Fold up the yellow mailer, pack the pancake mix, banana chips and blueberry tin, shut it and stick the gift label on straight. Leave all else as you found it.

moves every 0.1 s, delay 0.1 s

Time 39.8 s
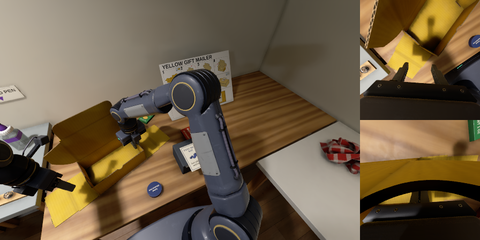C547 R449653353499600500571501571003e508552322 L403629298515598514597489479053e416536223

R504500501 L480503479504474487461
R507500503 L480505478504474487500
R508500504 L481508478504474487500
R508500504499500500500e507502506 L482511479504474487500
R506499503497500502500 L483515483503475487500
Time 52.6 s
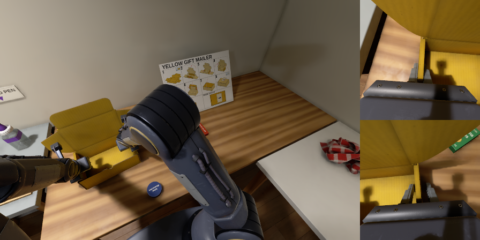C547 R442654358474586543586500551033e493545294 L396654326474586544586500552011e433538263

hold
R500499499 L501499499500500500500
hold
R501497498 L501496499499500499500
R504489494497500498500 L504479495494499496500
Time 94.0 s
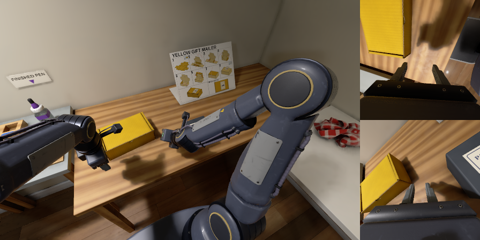C547 R486643362462572558590543505028e551539305 L429630324489598517551520416066e439533246

R526479502482509523500
R530476500483509524500
R534475498486509525500
R541478494489509526500
R547481490492508525500
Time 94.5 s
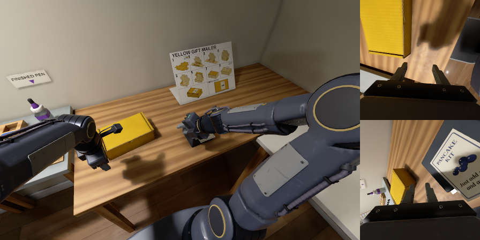C547 R502632363440568542563573472028e561536288 L429630324489598517551520416066e439533246

R551488482496508522500
R553494475499508519500
R550497467503508516500
R544498464505508513500
R526499475504505508500
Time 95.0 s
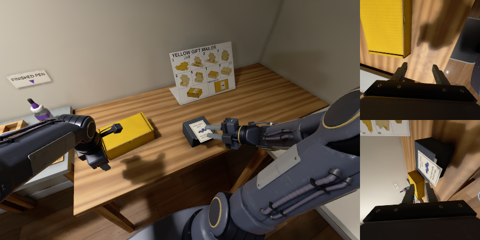C547 R530626353425543551525589461028e560535282 L429630324489598517551520416066e439533246

R506500491
hold
hold
hold
hold
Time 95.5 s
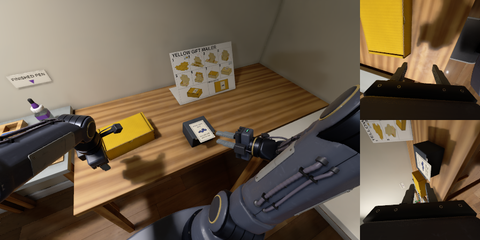C547 R537626347425536555517592463028e560536284 L429630324489598517551520416066e439533246

R499501498
hold
R499500499
hold
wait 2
R500510501505500503497 L491495517
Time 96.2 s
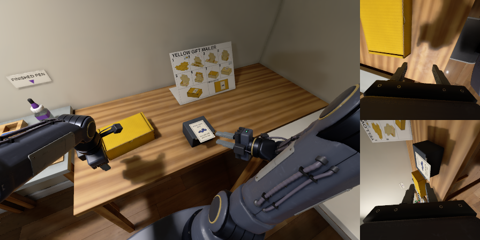C547 R536626347425536555517591463028e561536284 L429630324489598517551520416066e439533246

R500520504511500505500e513519564 L482490536500500499460
R501526508513501506500e516531578 L479489545499500496460
R499524508513501506500e518537568 L479489543498500491460
R491516510508501504500e510528542 L479489542498500488460
R482508513503500501500 L479489542498501487460
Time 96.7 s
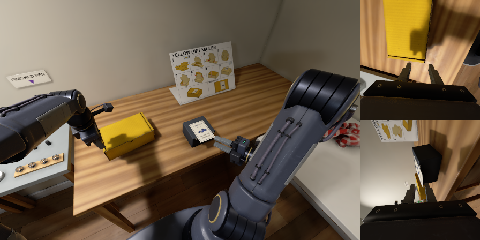C547 R536637350423518561508598481025e567548312 L419625343498599515553514416038e437537261

R480503513 L479489542498501487469
R486501509 L481489539498500488500
R493500504 L488492524499500492500
hold
L500498499
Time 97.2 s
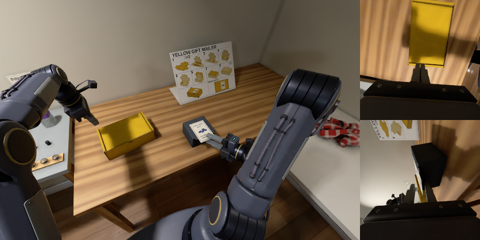C547 R529639355423517561508598482025e566551318 L411621361518598510553499415000e427551281

R500499498500500500475
hold
hold
hold
hold
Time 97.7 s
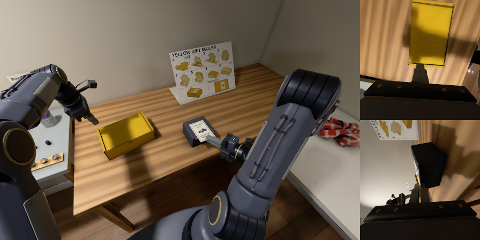C547 R529638355423517561508598482001e566551318 L411621361518598511553500415000e426551282

R500501499
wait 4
L499499499
hold
hold
hold
R501495498
R501487497
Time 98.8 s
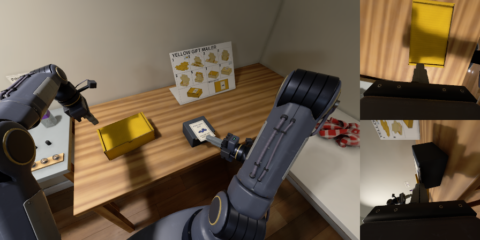C547 R529638355423516561507598483000e566551318 L411621361517598511553500415000e426551282

R502476494
R500468493
R483466497
R463467502
R449479504
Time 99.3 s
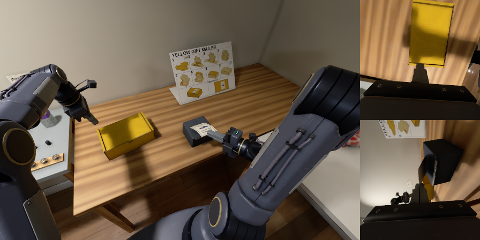C547 R527626354423517561508598482000e562540299 L411621361517598511553500415000e426551282

R443492505
R441499505
R441501504501499500500
R440501504501498500500
R439501505501497500500 L501500500
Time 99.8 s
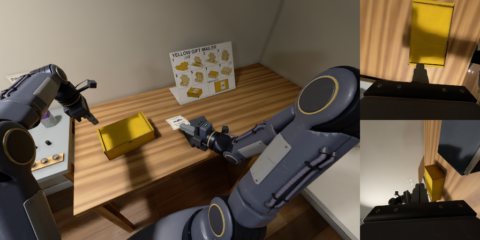C547 R497620357422517561508598482000e559538296 L411621361517598511553500415000e426551282

R439500505501496500500 L509504505
R440501505501496501500 L517508511
R440503505501496501500 L522510515
R442507505502496500500 L522510515
R444517505502496500500e452519534 L522511514
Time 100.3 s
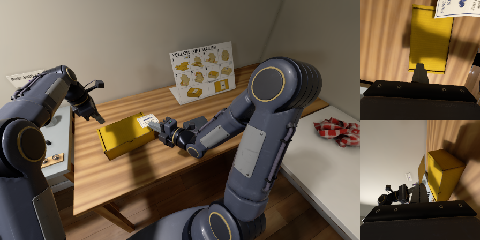C547 R464621360418516555508598484000e545542314 L417624366517598511553500415000e429553285

R450526504501496501500e449525535 L522511515
R470527501e463523528 L522511515
R491522498 L522510515
R502515496 L522509514
R503512496 L521511513
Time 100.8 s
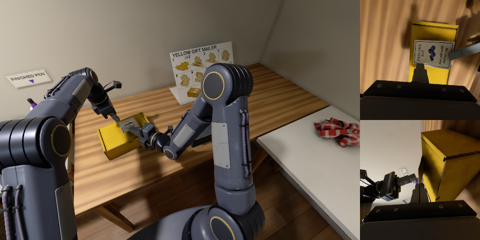C547 R445632361415514551508599486000e526552328 L429630374517598511553500415000e434558292

R502506498 L512514508e508511510
L503517502e504507507
L500514499e501505504
L499509498
L500506499
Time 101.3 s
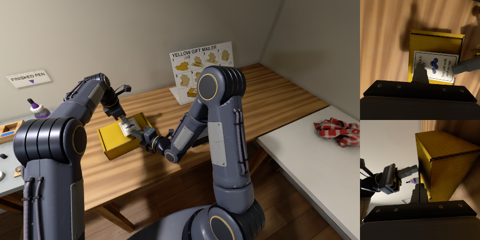C547 R445635361415514551508599486000e524554330 L434638378518598511553500415000e437563296

L500505499
hold
L500505499
hold
hold
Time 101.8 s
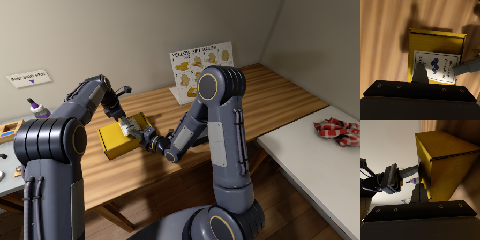C547 R445635361415514551508599486000e524554330 L434639378517598511553500415000e437563297

hold
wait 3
R501498499500500500510
R501498499500500500509
R501499499
hold
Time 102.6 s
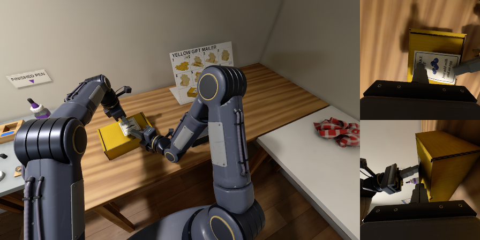C547 R445635361415515551508599486001e524554330 L434639378517598511553500415000e437563297

hold
hold
R506498496
R516496490501499500500
R526493491
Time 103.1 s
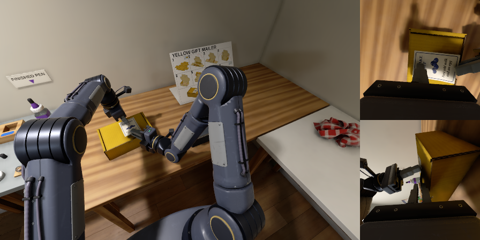C547 R446635360415514551508599486009e525553330 L434639378517598511553500415000e437563297

R533490501
R533490511 L501501497
R527493517 L503495494
R521494519 L508493486
R519494519 L513496477
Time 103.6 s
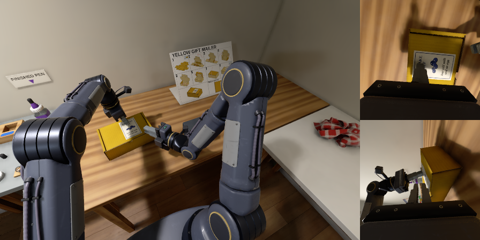C547 R462631363415514551508599487009e538549325 L435638377517598511553500415000e437562295

R522494523e512498496 L513501478
R526492531e512498496 L507504489
R526486530500500500540 L501506497
R523478522500500500540 L499506499
R515479510500500500540 L499504499
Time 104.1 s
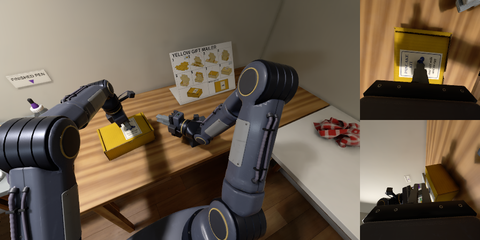C547 R475627377415514550508599487009e546547322 L439639370517598511553500415000e439556290

R507489503500501500540
R501497500500501500540 L500501497
R499499499500500500540 L502495494
R499499499500500500540 L508493486
R500498498501500500539 L514496477
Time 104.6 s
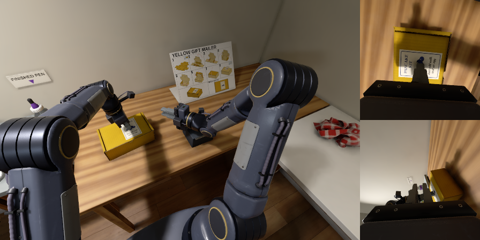C547 R479621380415514551508599486021e550545317 L440639369517598511553500415000e440555289

L512502478
R500499499500500500500 L506504487
L501505497
L500506499
L500504499
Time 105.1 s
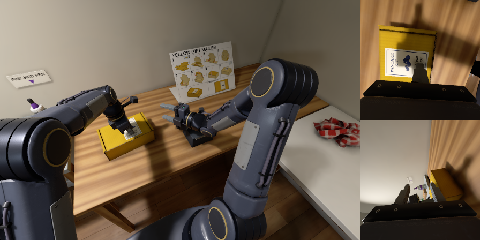C547 R479621380415514551508599487060e550545317 L444639362517598511553500415000e441550284

hold
hold
hold
L492481495500501499540e499494493
L483460489500501499540e494487483
L469457481500500500540
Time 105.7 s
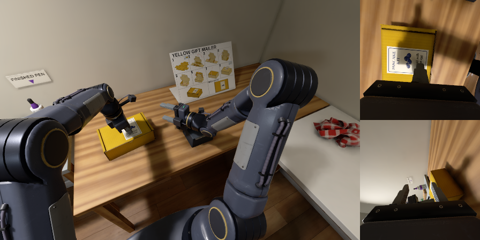C547 R479621380415514551508599487060e550545317 L442634361518598511553500415000e441549283

L456469474500500500540
L448476471500500500540
L447478470500500500537
L449479470
L453481472e484495482
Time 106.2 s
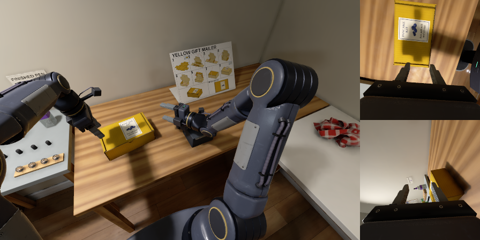C547 R479621380415514551508599487060e550545317 L417619347518598511553500415059e430542269

L471488482
L491495494
hold
R500500499
L501500499
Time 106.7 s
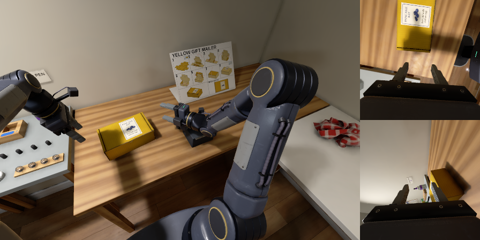C547 R479621380415514551508599487060e550545317 L407614341518598511553500415060e425540264

hold
hold
hold
hold
hold
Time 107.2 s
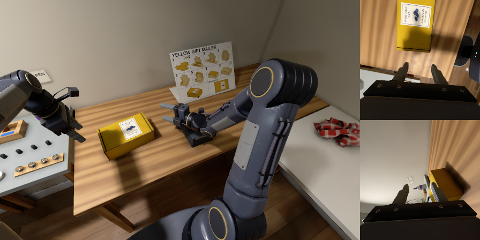C547 R479621380415514551508599487060e550545318 L407614341518598511553500415060e425540264

hold
hold
hold
hold
hold
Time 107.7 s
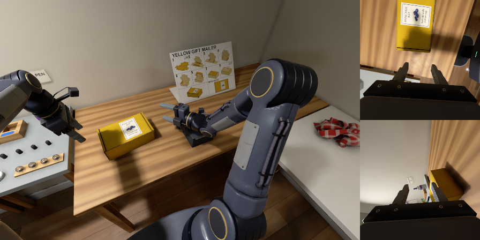C547 R479621380415514551508599487060e550545318 L407614341518598511553500415060e425540264

done
